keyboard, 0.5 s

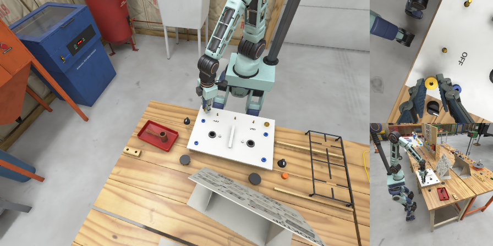R 66 755 608, 0 100 1, 38 1 -92, 24. Base. Camera 1717, -5 82 56, 100 6 0

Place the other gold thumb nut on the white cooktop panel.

> f3 x3
